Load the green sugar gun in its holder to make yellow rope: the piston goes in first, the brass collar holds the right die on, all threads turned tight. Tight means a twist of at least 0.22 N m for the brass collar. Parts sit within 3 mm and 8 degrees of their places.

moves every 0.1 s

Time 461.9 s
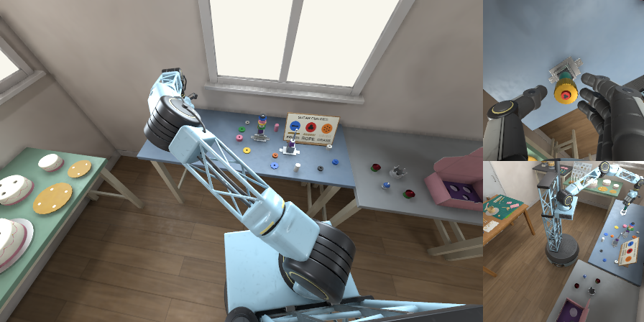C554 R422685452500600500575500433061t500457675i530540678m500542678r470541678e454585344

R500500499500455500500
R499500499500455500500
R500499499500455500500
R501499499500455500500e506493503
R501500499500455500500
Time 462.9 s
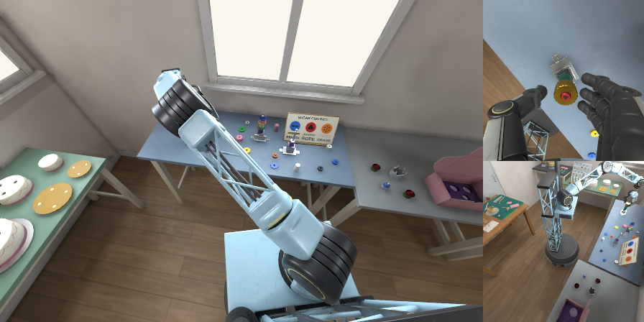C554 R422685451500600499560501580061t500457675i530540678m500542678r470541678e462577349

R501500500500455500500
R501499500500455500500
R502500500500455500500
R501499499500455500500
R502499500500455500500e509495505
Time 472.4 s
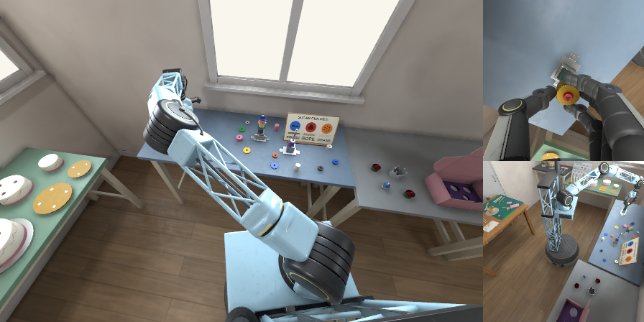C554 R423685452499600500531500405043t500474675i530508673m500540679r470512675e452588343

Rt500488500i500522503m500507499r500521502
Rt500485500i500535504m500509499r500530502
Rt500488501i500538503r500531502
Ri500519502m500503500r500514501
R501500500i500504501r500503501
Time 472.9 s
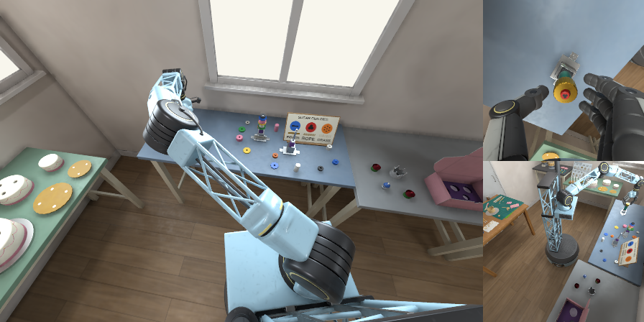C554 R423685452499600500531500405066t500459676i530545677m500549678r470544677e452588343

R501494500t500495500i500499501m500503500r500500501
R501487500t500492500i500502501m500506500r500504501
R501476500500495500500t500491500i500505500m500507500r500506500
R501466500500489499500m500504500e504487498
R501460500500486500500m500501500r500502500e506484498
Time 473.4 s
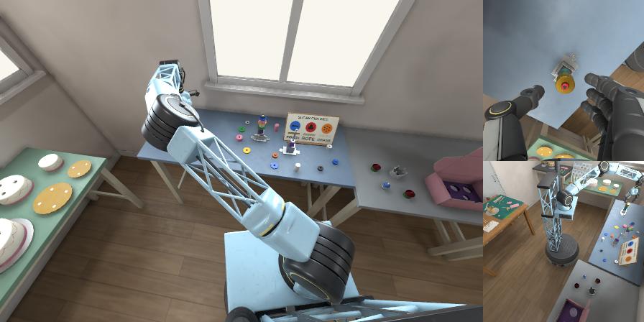C554 R423676452500600500538500408080t500451676i530547678m500555678r470547678e454583342

R500461499500484500500m500498500
R500465500500484500500
R501471500500484500500m500497500
R501480501500485500500m500497500
R501487500500487500500m500496500
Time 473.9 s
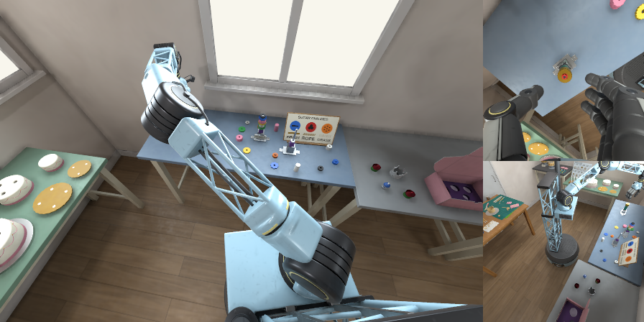C554 R423659452499600500565500424079t500450676i530548678m500552678r470548678e457575342

R500492500500492500500
Rm500497500
hold
hold
hold
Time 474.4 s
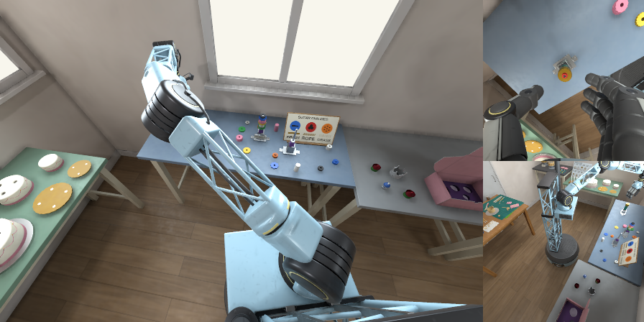C554 R423657452499600500568500427076t500450676i530548678m500549678r470548678e458574342

hold
hold
hold
hold
hold
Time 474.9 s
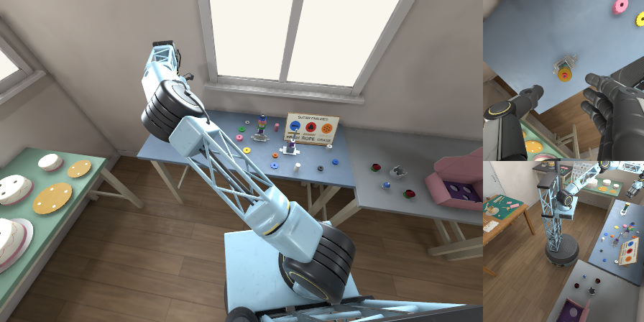C554 R423657452499600500568500427076t500450676i530548678m500549678r470548678e458574342

done
